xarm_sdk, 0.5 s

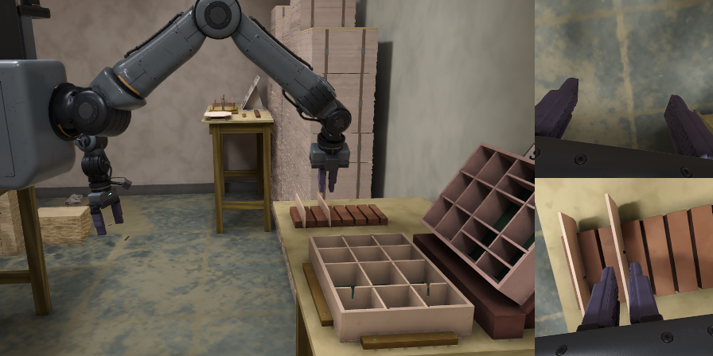R 315 -722 949, 32 10 -94, 29 -96 0, 16. L 391 -5 747, 1 -14 -99, -100 -1 -1, 94. Base. Camera -871 -855 1291, 94 23 -26, 24 -97 -1
right.set_servo_cartesian([315.0, -721.8, 948.7, -179.8, -19.8, 16.8])
right.set_gripper_position(142)
left.set_servo_cartesian([390.8, -4.8, 747.2, -179.5, -8.3, -89.5])
left.set_gripper_position(850)
base.move(0.0, 0.0, 0.0)

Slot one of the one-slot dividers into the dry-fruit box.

right.set_servo_cartesian([317.0, -721.1, 937.2, -179.9, -20.0, 17.7])
left.set_servo_cartesian([390.3, -4.6, 747.2, -179.5, -8.3, -89.5])
base.move(0.1, 0.0, 0.0)
